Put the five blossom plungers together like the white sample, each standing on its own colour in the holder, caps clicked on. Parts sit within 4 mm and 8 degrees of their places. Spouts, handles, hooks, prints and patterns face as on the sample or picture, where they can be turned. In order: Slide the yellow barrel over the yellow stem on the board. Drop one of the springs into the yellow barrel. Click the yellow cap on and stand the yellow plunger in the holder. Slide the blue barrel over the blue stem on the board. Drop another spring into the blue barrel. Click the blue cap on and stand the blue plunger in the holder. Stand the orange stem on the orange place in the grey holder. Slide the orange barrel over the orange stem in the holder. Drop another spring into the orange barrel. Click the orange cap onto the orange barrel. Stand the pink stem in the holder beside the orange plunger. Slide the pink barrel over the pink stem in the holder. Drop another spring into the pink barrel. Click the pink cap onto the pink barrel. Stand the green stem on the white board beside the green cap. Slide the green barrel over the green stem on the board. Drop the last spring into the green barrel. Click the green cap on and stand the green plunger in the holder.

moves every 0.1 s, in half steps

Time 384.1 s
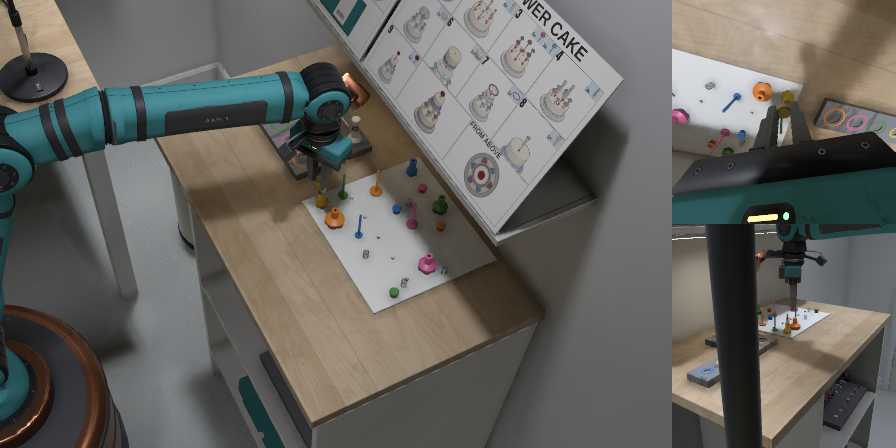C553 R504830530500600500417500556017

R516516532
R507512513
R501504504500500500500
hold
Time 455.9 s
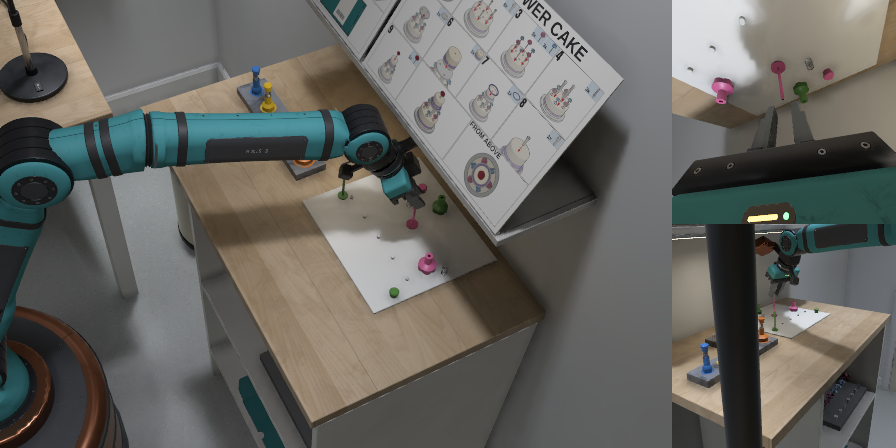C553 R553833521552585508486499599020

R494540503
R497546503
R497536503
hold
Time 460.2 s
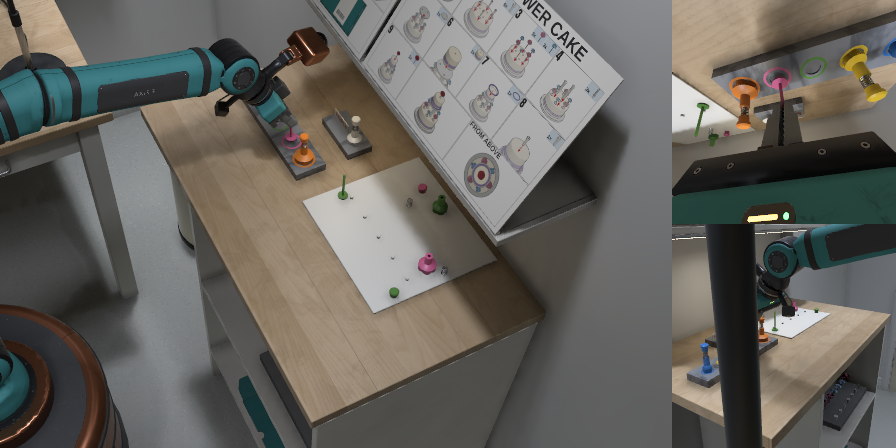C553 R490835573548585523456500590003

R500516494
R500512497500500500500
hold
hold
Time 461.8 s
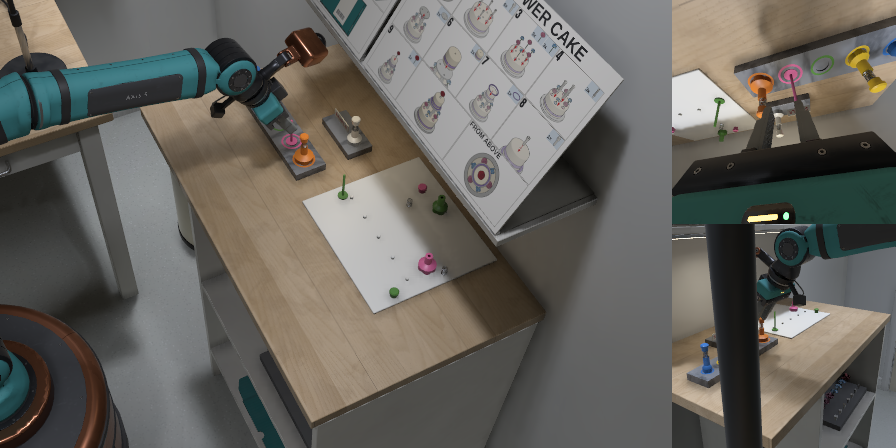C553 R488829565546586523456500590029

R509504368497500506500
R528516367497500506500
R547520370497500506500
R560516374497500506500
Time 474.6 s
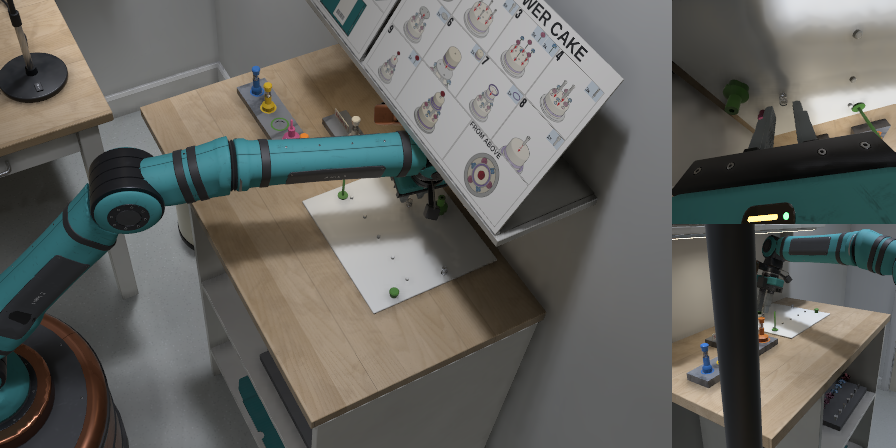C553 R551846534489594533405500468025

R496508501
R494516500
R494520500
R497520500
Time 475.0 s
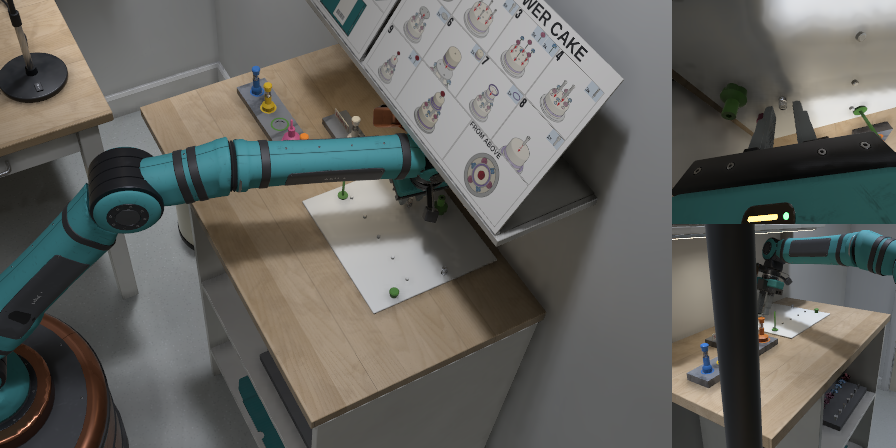C553 R550849534489594533405500468025

R497512500
hold
hold
hold
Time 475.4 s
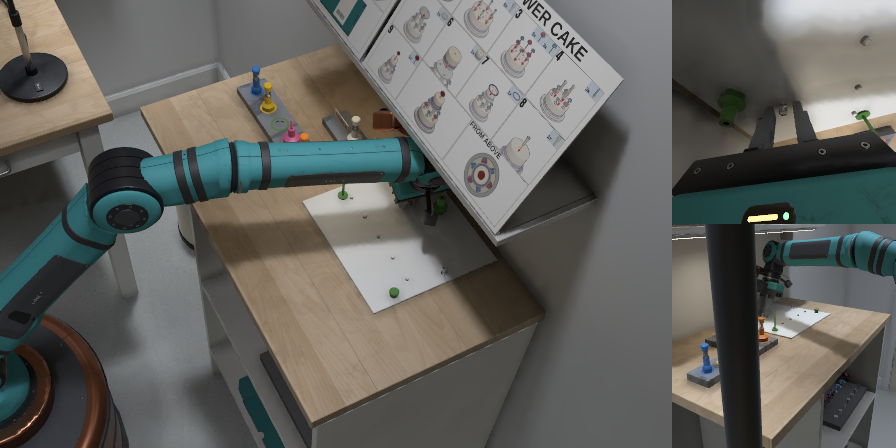C553 R550851534489594533405500468025

R499496501500500500475
hold
hold
hold
R494496500
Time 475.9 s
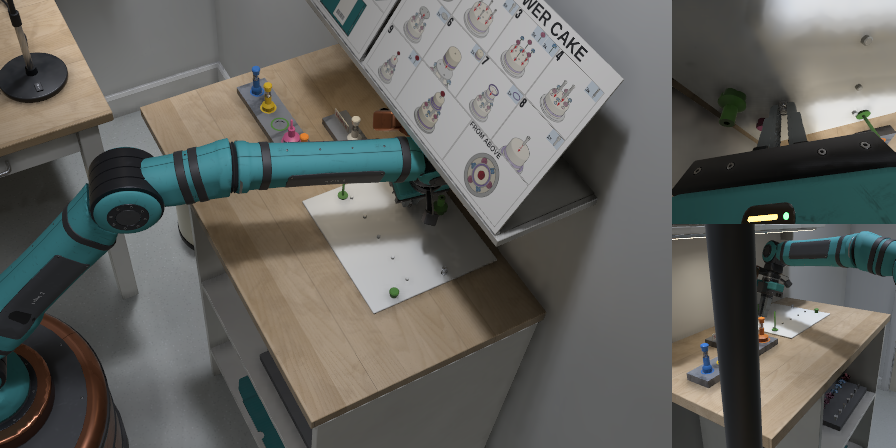C553 R550851534489594533405500468010

R486490497
R473482493
R442480485
R411484476
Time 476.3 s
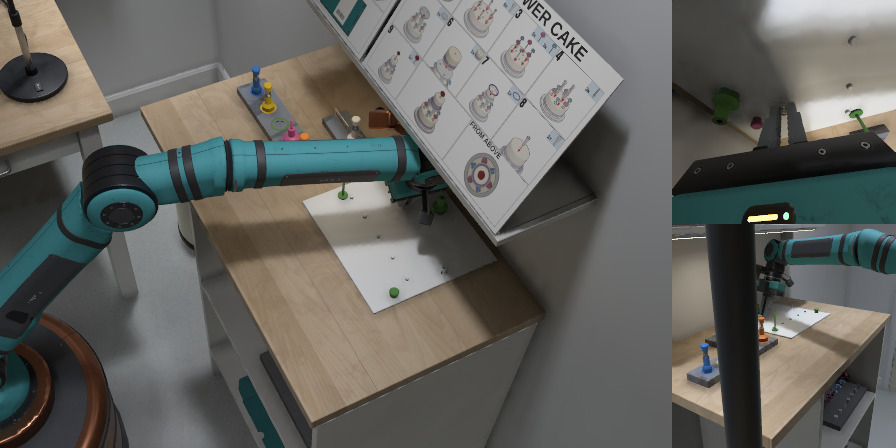C553 R547849534489594533405500468010

R382486471
R370482472
R367470481
R368458494
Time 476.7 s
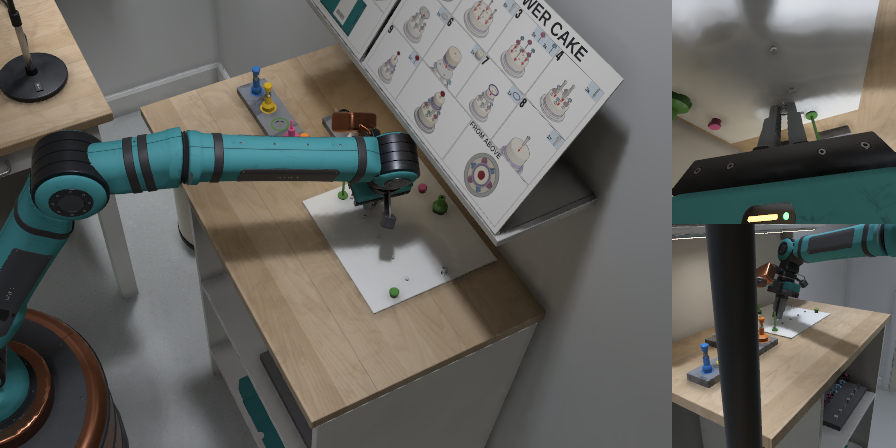C553 R528847529490594533405501468010

R376444512
R381434529
R387432549
R391434564
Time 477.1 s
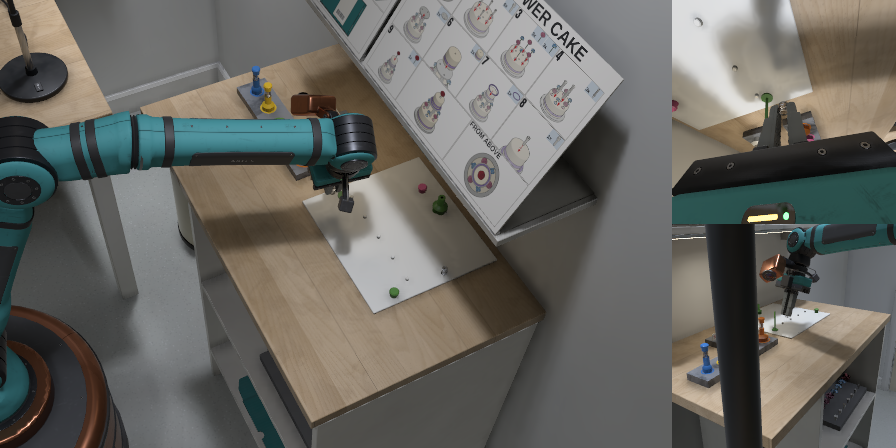C553 R508837533490594533405500468010

R401442580
R411446592
R430452608
R444458619
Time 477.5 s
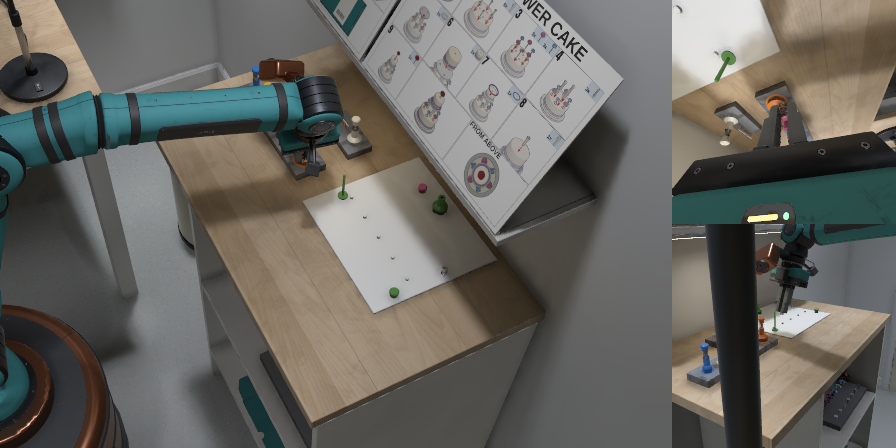C553 R494829547489594532405500469010

R461466627
R474476629
R486494613
R492510591
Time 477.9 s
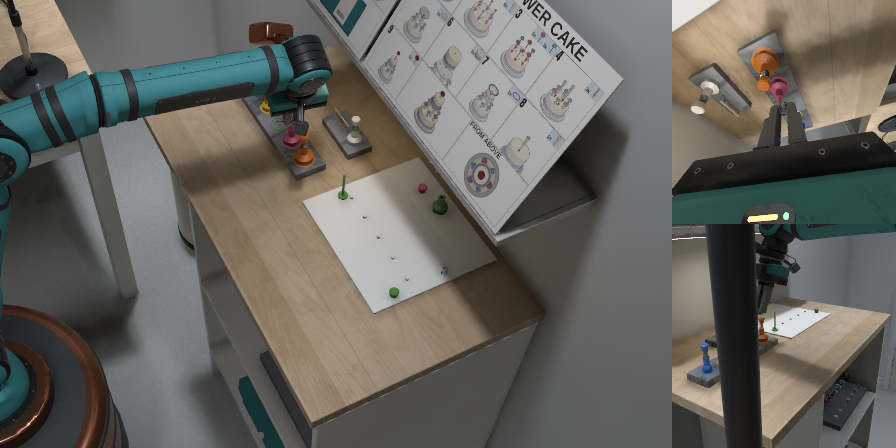C553 R489825567489594532405500468010

R496522555
R497522525
R497514506
hold
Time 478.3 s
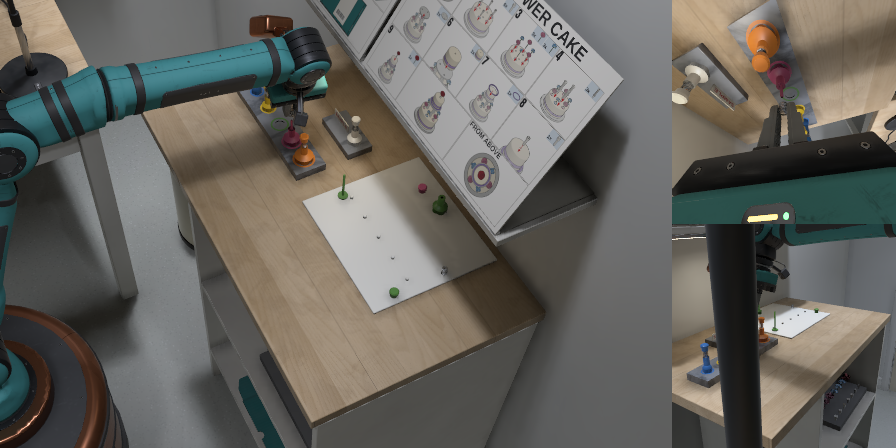C553 R489828574489594533405500468010

hold
hold
hold
R499502499
R499506499
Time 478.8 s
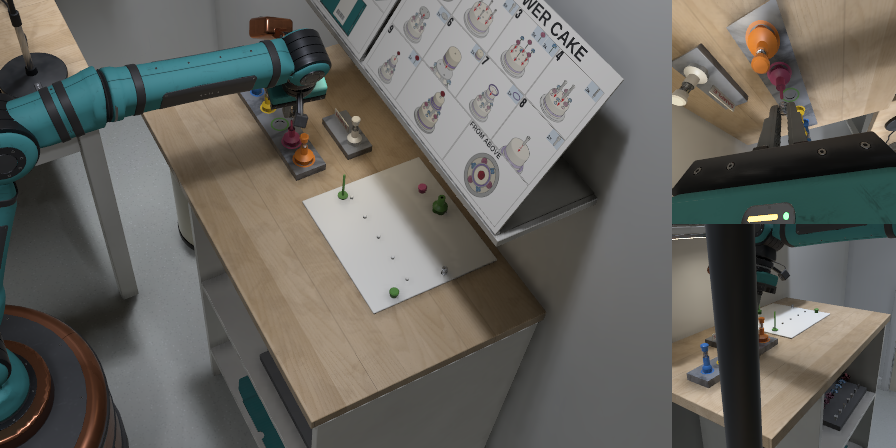C553 R489829574489594533405500468010

R499510499
R500512497
R500512497
R499512499
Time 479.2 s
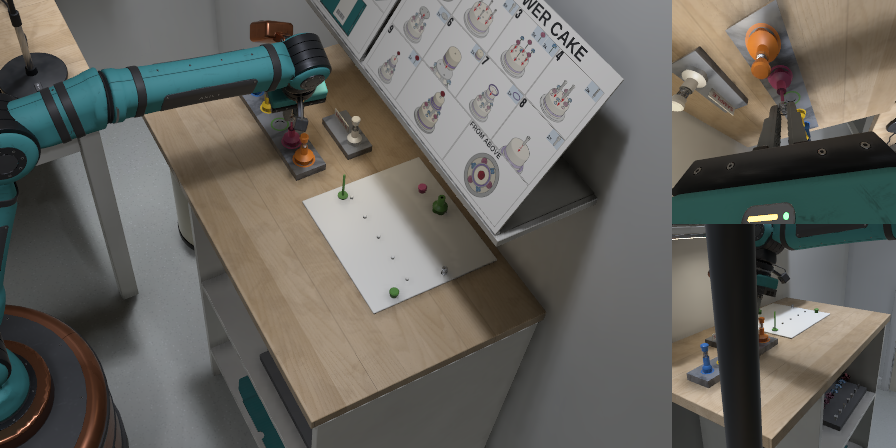C553 R489832574489594533405500468010

R499512499
R497512500
R499512499
R499514499
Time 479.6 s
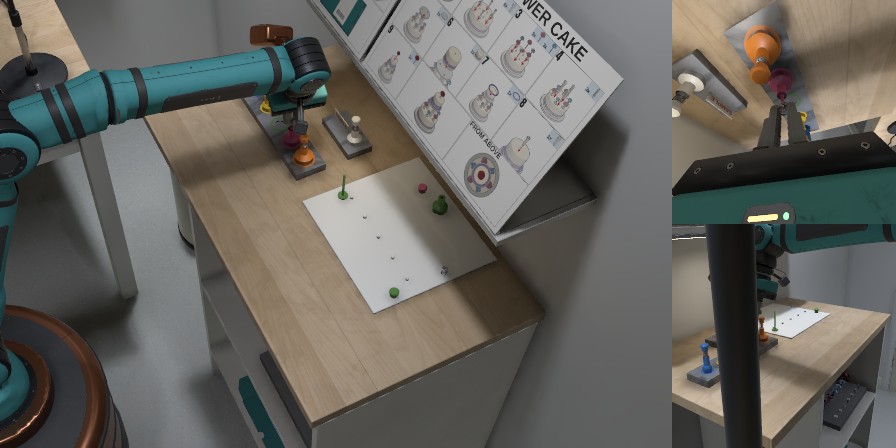C553 R489834574489594533405500468010

R499514499
R499514499
R497512500
R497512500
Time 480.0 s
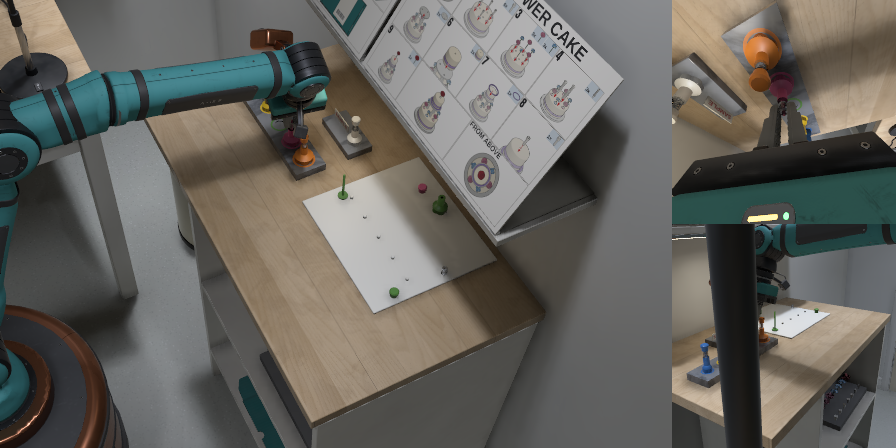C553 R489836574489594533405500468010

R499510501
R500508500
hold
R499500499
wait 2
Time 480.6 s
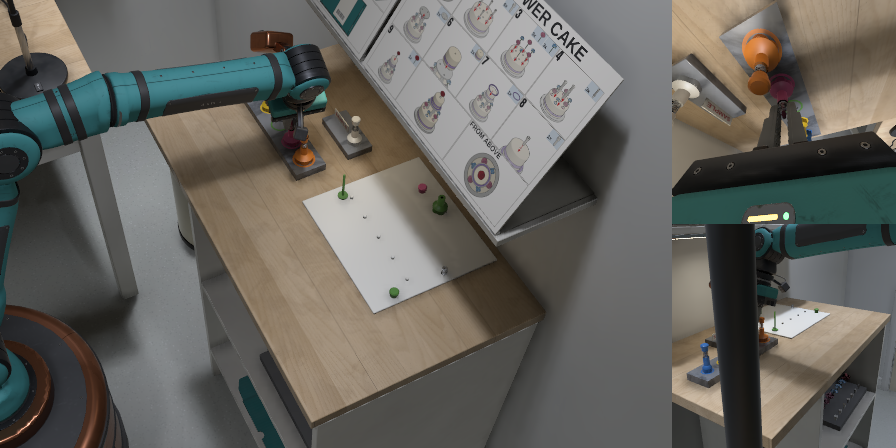C553 R489838574489594533405500468010

R499500499500500500522
hold
hold
hold
R499490499
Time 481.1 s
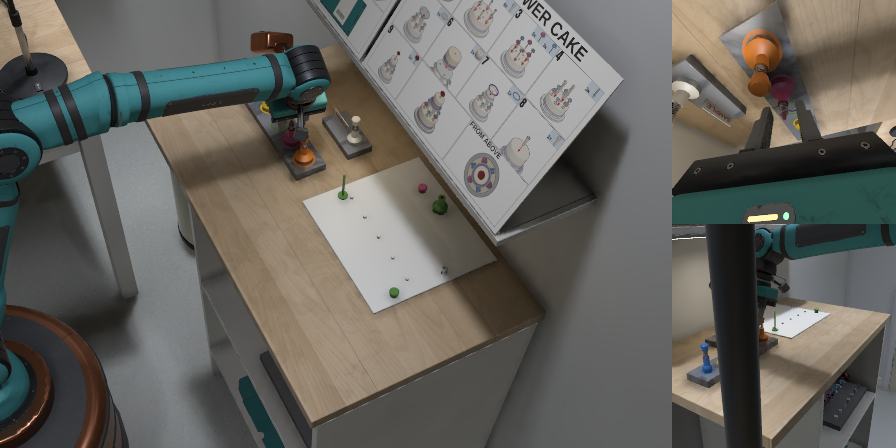C553 R489838574489594533405500468032

R500474494
R501456484
R510444462
R515446439
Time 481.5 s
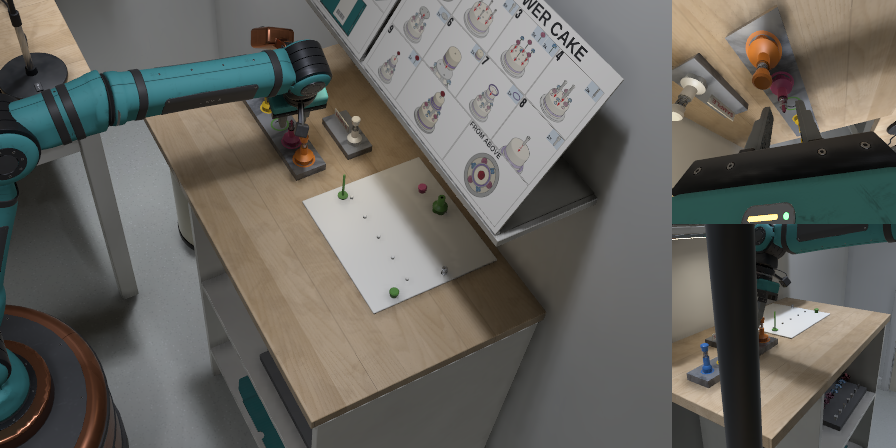C553 R490833572489594533405500468032

R525460421
R532480414
R541506416497500500500
R546530428496500499500
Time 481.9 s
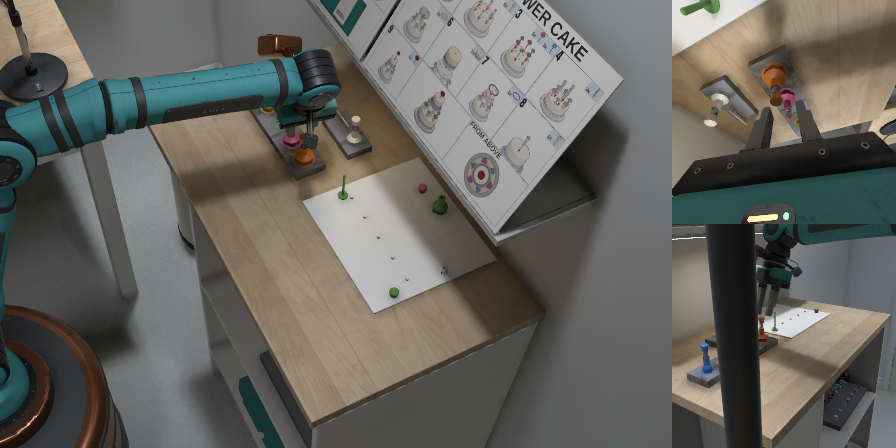C553 R495829559489594533405500468032

R553552449496498499500
R558564470494498497500
R564570487
R569566495496496499500
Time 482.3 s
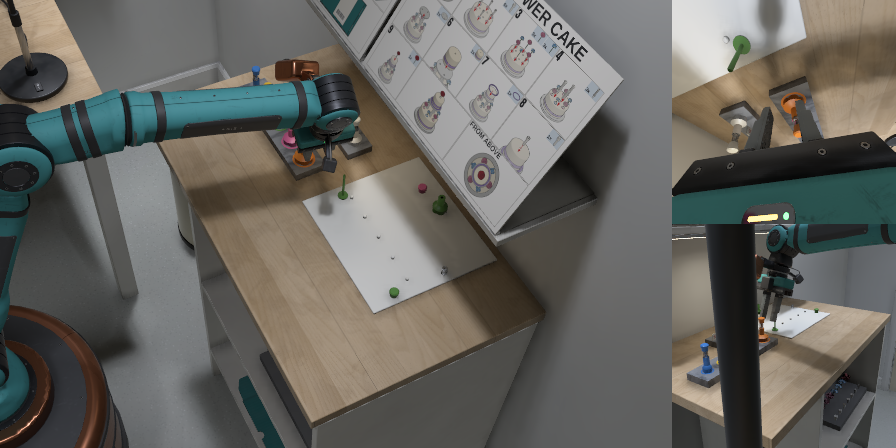C553 R504838552489595530405500467032

R578556495496496499500
R585542491496494499500
R590526485497494497500
R592514475499494499500
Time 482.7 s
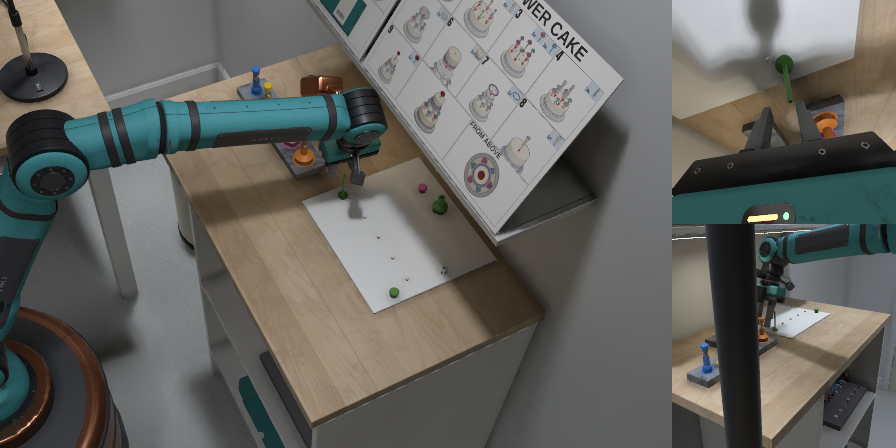C553 R517846551489595528406500465032

R592504467499494499500
R589502459497494497500
R587500451
R585500449497496497500
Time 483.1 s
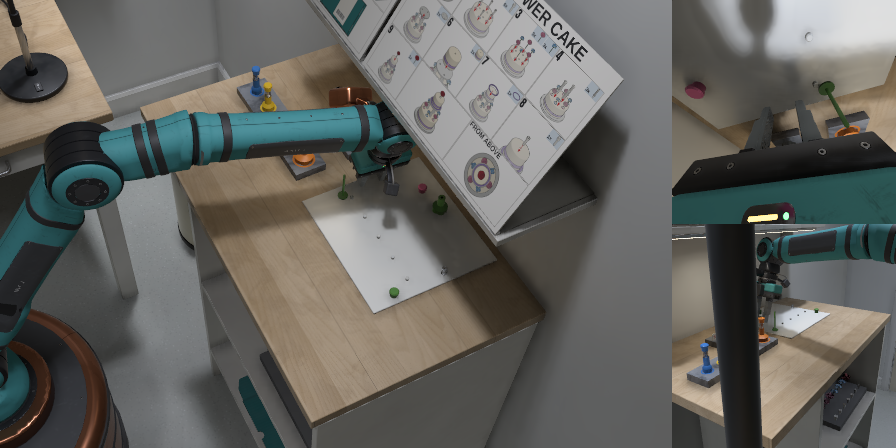C553 R532847545489596527408500462032

R585498446496496499500
R586498450496496499500
R587498463494496497500
R586498481
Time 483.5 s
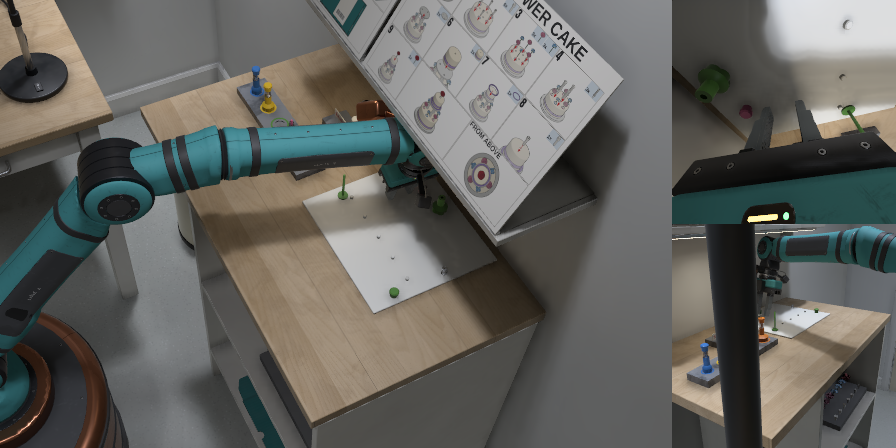C553 R547847537489596525409500460032

R572496515
R554494542497498497500
R530494552
R513494544499500499500
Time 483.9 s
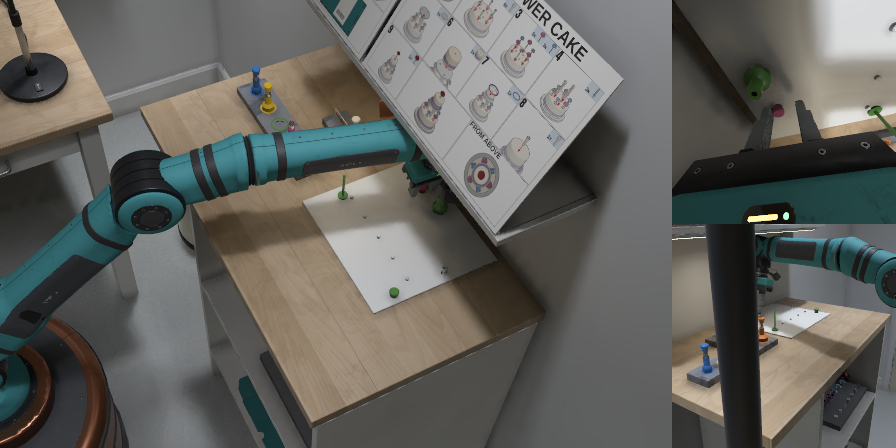C553 R557847541490597523409500458032

R503494525
hold
hold
R497498503
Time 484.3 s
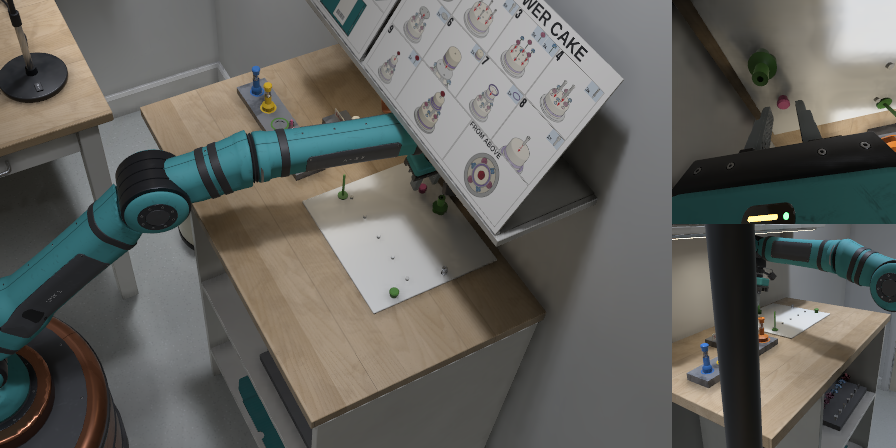C553 R558847544490597523409500459032

hold
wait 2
R497500500
R496508501
R496514501499500499500
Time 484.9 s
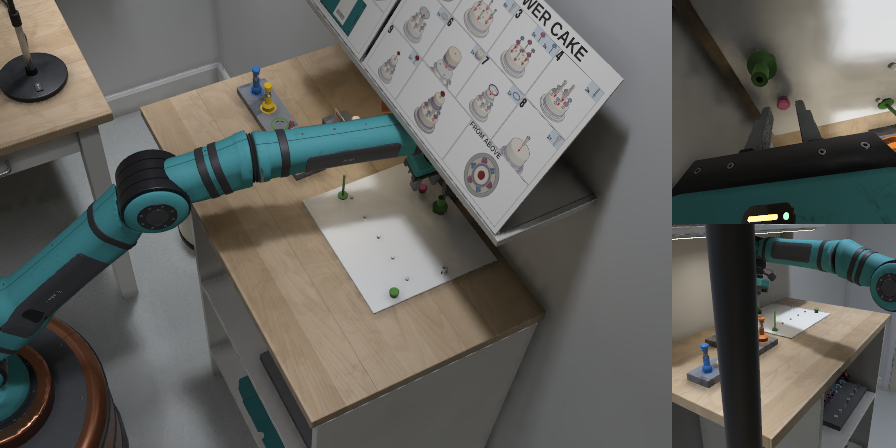C553 R558848544490597523409500459032

R497518503
R499514501
R497510500
hold
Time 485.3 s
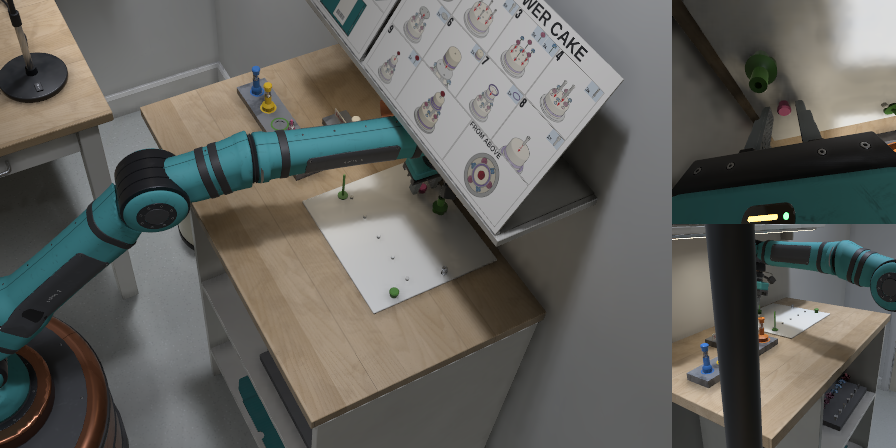C553 R558851544490597522409500459032

R497498500
hold
hold
R497496500500500500468
hold
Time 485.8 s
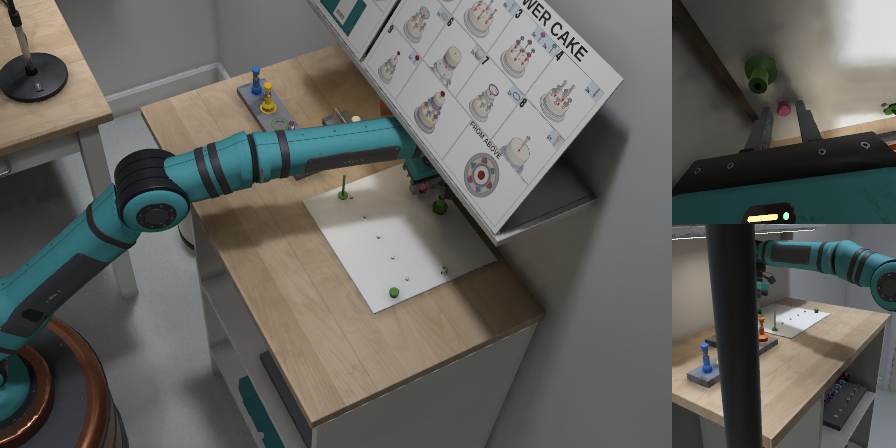C553 R558851544490597522409500459022

hold
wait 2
R491492497500502500500
R483486492500504500500
R459486476500512500500
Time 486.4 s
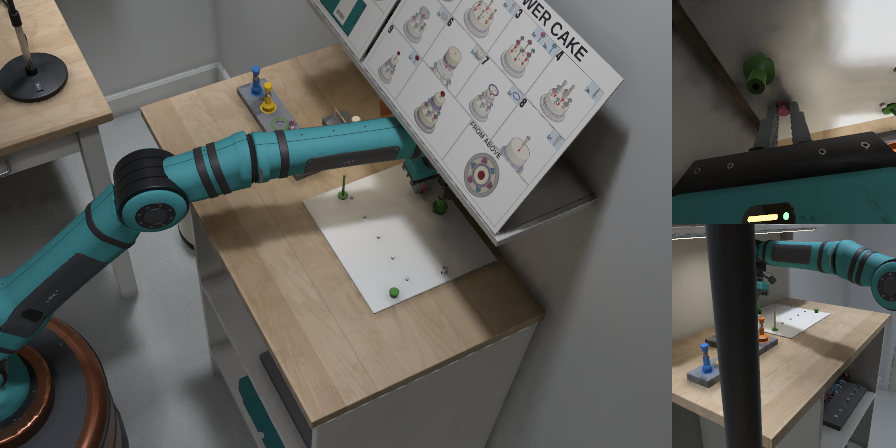C553 R557850543490597522409500460017

R429492458500522500500
R401500444500528500500
R385502437500532500500
R377498440500534500500
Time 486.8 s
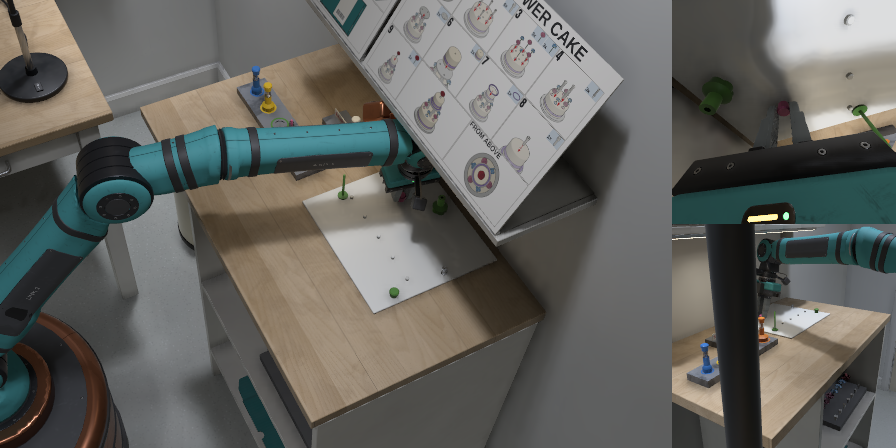C553 R544850536493597524404500472017

R372492447500534500500
R368478463500532500500
R367464481500530500500
R371450502500528500500
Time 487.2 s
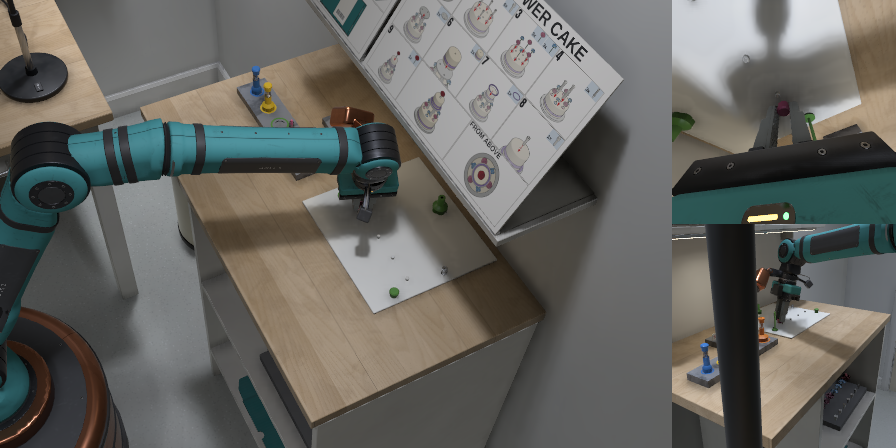C553 R524848529498597525400500491017

R377440522500526500500
R384434540499526501500
R389434553499528501500
R396438568500532500500
